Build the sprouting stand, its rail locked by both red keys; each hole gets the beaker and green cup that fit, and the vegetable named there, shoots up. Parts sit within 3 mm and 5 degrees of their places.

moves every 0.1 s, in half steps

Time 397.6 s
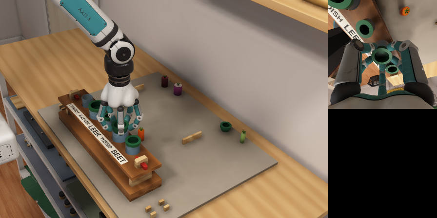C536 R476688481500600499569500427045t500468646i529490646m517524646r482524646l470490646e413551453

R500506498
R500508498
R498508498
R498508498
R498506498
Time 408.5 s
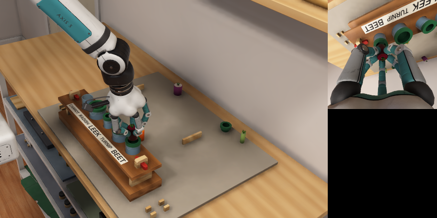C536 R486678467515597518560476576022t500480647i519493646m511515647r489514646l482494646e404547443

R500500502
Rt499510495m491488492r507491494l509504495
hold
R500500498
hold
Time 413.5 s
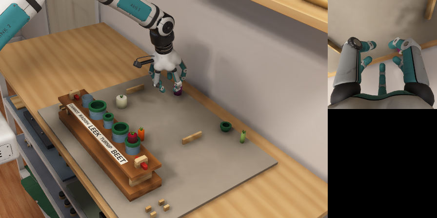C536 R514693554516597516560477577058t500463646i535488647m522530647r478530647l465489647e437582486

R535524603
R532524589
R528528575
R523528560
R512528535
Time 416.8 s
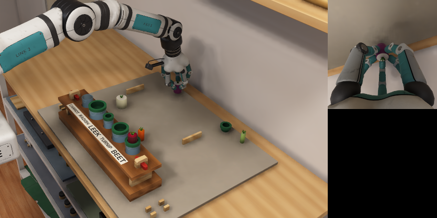C536 R522709578517597517559476577029t500477647i522493647m513518647r487518647l479493647e444614500

R474464446m491488493l512504494
R466464431
R459464418
R456464406
R451464397
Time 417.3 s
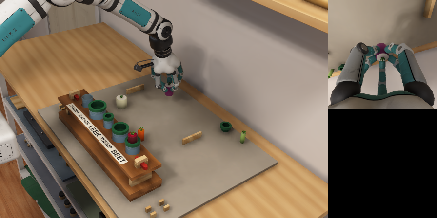C536 R512699557518597518559475576029t500477647i522493647m513518647r487518647l479493647e438586490

R448464393
R448464393
R448464395
R448462393
R448462393
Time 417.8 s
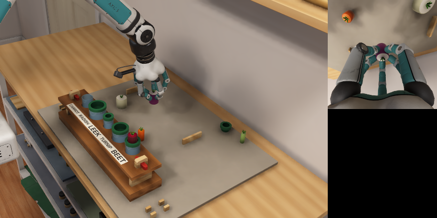C536 R498689528518597518559475577029t500477647i522493647m513518647r487518647l479493647e426564472

R448462393
R450464395
R448464395
R448462395
R450462395
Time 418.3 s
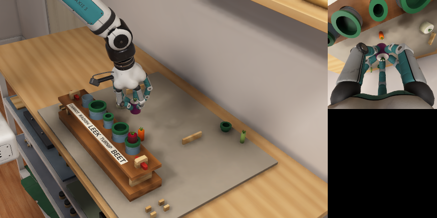C536 R484679499518597518559475577029t500477647i522493647m513518647r487518647l479493647e410550454

R453466398
R458478412i487505493r508489494l513503493
R466492431
R482508460
R494516483498500500500
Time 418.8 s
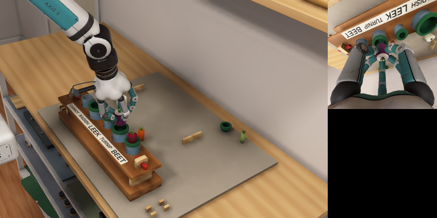C536 R476677481518597517559475577029t500477647i522493647m513518647r487518647l479493646e396545444

R499512494
hold
hold
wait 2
R500500500
R500500502
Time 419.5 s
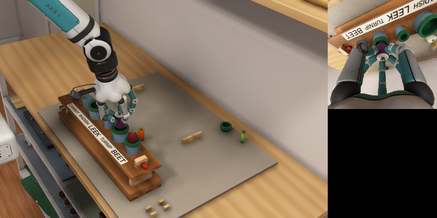C536 R476678481518597517559476577029t500477647i522493647m513518647r487518647l479493646e397546445

hold
hold
hold
R500502498498500502500
R500504498496500504500
R500506500496500504500
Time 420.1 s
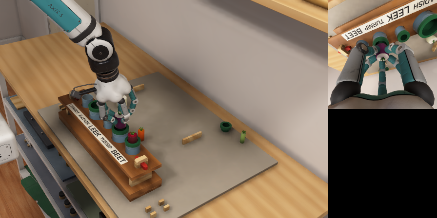C536 R476679481516597515560478577029t500477647i522493647m513518647r487518647l479493646e399546445

R500508500498500504500
R500508498
R500508496
R500508496
R500508498
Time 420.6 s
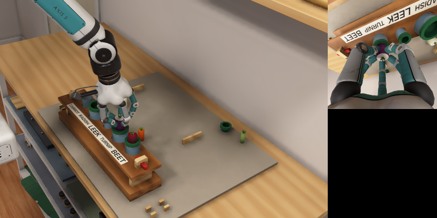C536 R476681481514598515560480577029t500477647i522493647m513518647r487518647l479493646e402547446

R500508498
R498508498
R498508498
R500508498
R500508498
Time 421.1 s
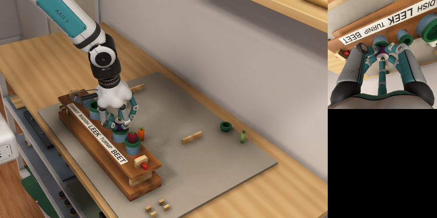C536 R476684481514598515560480577029t500477647i522493647m513518647r487518647l479493646e404547447

R500506498
R498504496
hold
hold
R500500498
Ri487504494m492489494r508491495l512504494
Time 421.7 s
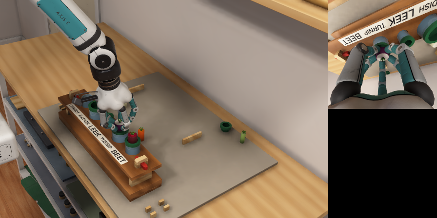C536 R476685481514598515560480577029t500477647i522493647m513518647r487518647l479493646e404547448

Rt500505498i494502498m496495498r504495498l506502498
R498500498t500499500i500500501m500499500r500499500l500499500
Ri501500500m500501500r499500500
Rt500499500r499500500l499500500
Ri501500499m500501499r500501499l499500499
Rt500498499i501499499m501501499r499501499l499500499
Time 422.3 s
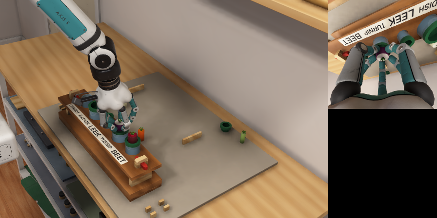C536 R476685481514598515560480577033t500476647i523493647m514520647r486519647l477493647e404547448

Rt500494499i505498499m504504499r497505499l495498499
Rt500491500i507497500m505506499r495507499l493498500
Rt500491500i505498500m504505500r497505500
Rt500492500m502502500
Rt500497500
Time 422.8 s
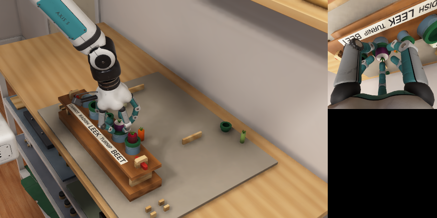C536 R476685481514598515560480577048t500466646i529491646m518525646r482525646l471491646e404547448

R500492498t500502500
R500476498
R511458505
R530442521498498500500
R555452540t500501500
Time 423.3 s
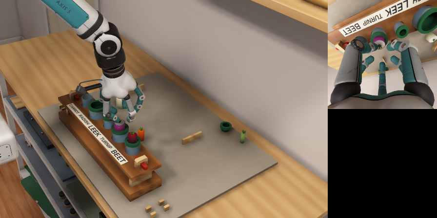C536 R480676485514598514559480578046t500469646i529490646m518525646r482525647l470490646e401546447

R579492558498496498500
R592526569498494498500
R596538572500494498500
R594540572500494498500
R592540571498494496500
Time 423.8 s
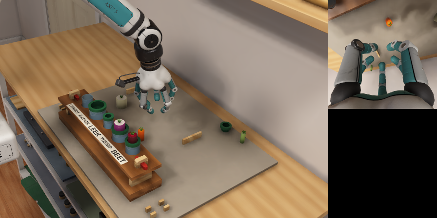C536 R506683504514598512555482581046t500469646i529490646m518525646r482525647l470490646e423557459

R592540571498494496500
R594540570500494496500
R594540570500494496500
R594538570500494496500
R590538567500496496500
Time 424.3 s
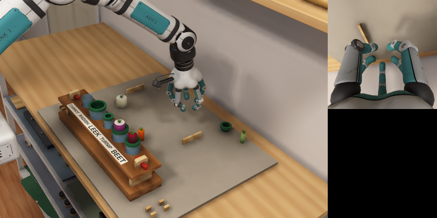C536 R531694524516598511550483585046t500469646i529490646m518525646r482525647l470490646e443578473

R583534561500496496500
R574530556500496496500
R563526548500496496500
R555524540
R548518533500498498500
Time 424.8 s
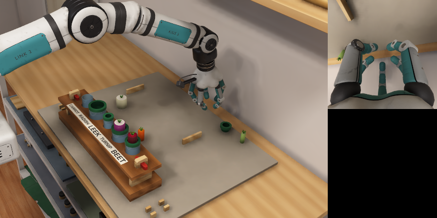C536 R549702539517598510548483586046t500469646i529490646m518525646r482525647l470490646e455606482

R533514523500498498500
R517510512
R507502505
hold
hold
hold
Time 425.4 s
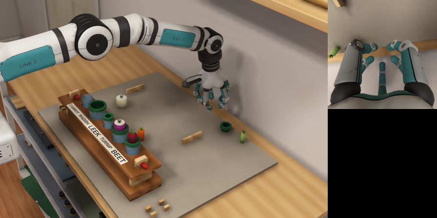C536 R553704542517598510547483587046t500469646i529490646m518525646r482525647l470490646e457619484

hold
R498498496
R497498494
hold
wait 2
B500498500
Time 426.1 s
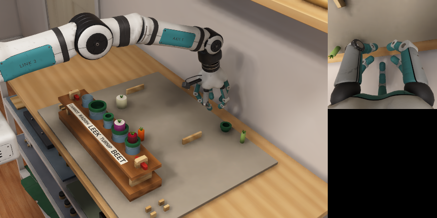C536 R553704541517598510547483587046t500469646i529490646m518525646r482525647l470490646e457618484

B500488500
B499473500
B499459500
B499449499
B499444499
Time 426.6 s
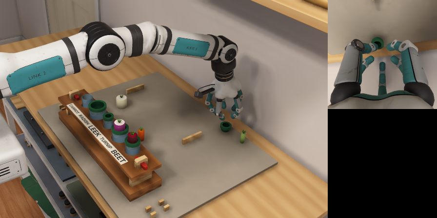C536 R565704524518598510547483587046t500469646i529490646m518525646r482525647l470490646e467618470

B499445500
B499450500
B499460500
B500474499
B500489499
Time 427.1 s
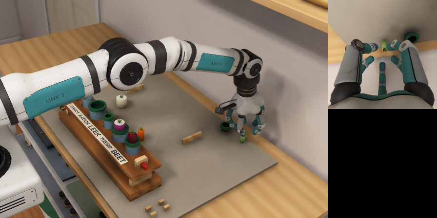C536 R577704506517598510547483586046t500469646i529490646m518525646r482525647l470490646e480618450

hold
hold
hold
hold
hold
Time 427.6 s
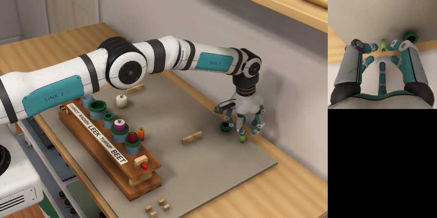C536 R577704507518598510547483587046t500469646i529490646m518525646r482525647l470490646e480618450

hold
hold
hold
R494496501
R492494505502500500500
R494500503
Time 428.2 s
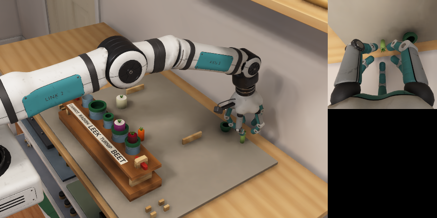C536 R576704507517598510547483586046t500469646i529490646m518525646r482525647l470490646e480617450

R496508498
R498508498
hold
hold
hold
R498498496t500502500i497501500m498498500r502497500l503501500
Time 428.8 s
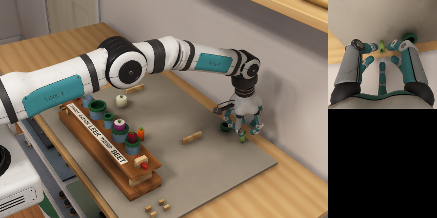C536 R576706508518598511547482586046t500469646i529490646m518525646r482525647l470490646e480618450

R498502498t500504500i496501500m497496500r503496500l505501500
R498510498500500498500i496501500r503496500
R498518498t500504500i495502500m497496500r503496500l505502500
R498522498t500504500i495502500m497496500r503496500l505502500
R498522498t500504500m497496500r503496500l505502500
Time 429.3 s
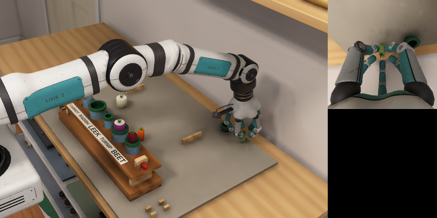C536 R576710508518598510547482586033t500475646i523493647m514520647r486520647l477493647e480620450

R498518496t500504500i495502500m497496500r503496500l505502500
R498510498t500504501i495501500m497496500r503496500l505502500
R498506496t500504501i495501500m497496500r503496500l505502500
Rt500504500i495502500m497496500r503495500l505502500
Rt500506500i495502500m497496500r503495500l505501500
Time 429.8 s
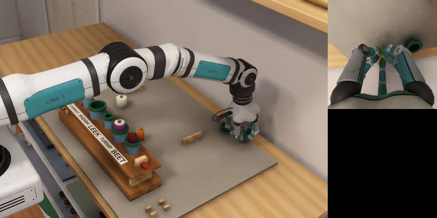C536 R576713508518598510547482586020t500481647i517495647m510514647r490514647l484495647e481622450

R498498498t500506500i495502500m497496500r503495500l505501500
Rt500505500i495502500m497495500r504495500l506502500
Rt500506500m497495500r503497500l506502500
R498496496t500502499i497501498m498498498r502497498l503501498
R494486497t500505497i492502495m495494495r505493495l508502495
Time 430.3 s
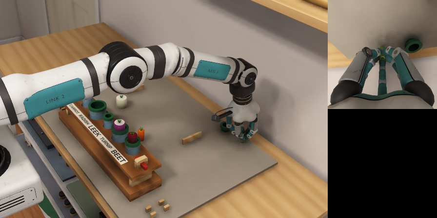C536 R576712508518598510547482586013t500486648i514496648m509512648r492512648l487496648e481621450

R488472497t500508494i487504492m492490492r508489491l512504491
R467464495t500510494i486504492m492489492r508488491l513504491
R447466492r508489492l513504492
R435466491t500509495l512504493
R421468490r507490493
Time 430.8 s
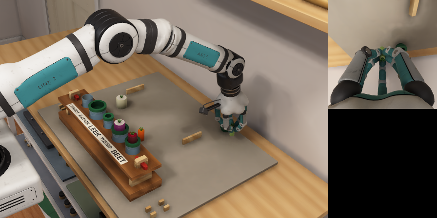C536 R563704506519598511547482586010t500486647i513496647m508510646r493510647l488496646e475601449

R408468488
R396466487
R388464486
R384464486
R384464484
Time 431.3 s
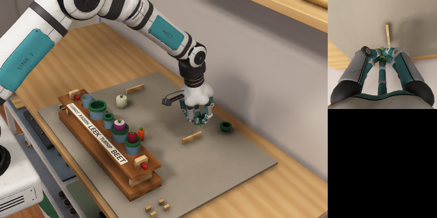C536 R534695503519598511547481586010t500486647i513496647m508510646r493510647l488496647e459575446

R382464485
R382464487
R384464486
R384462484
R384462484
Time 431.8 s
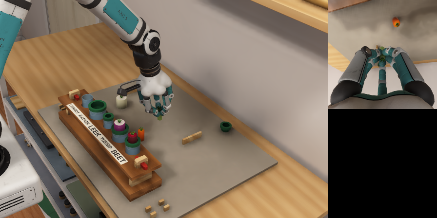C536 R501685499519598511547481586010t500486647i513496647m508510646r493510647l488496647e439558438

R384462486
R384464486
R384464486
R394470487
R412482489
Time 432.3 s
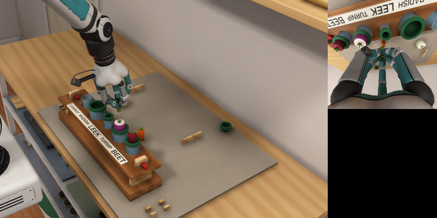C536 R471676496519598511547481586010t500486647i513496647m508510646r493510647l488496647e419548426

R441500492
R471514495
R492516497
R500508498i487505491m492491493r506489493l512503493
hold
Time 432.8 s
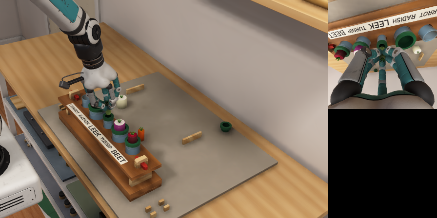C536 R465679495518598510547482586010t500486647i513496647m508511646r492510647l488496647e417547425

hold
R500498498
hold
hold
R502498500
hold
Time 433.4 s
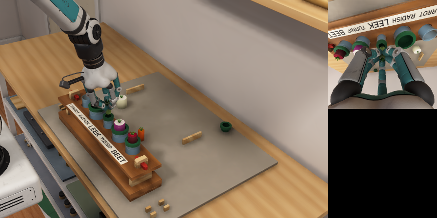C536 R465679496518598510547482586010t500486647i513496646m507511646r492510647l487496647e417547425

hold
Ri487504493m493491494r507490494
R500500496498500500500
R500500498496500502500
R502502500493500507500
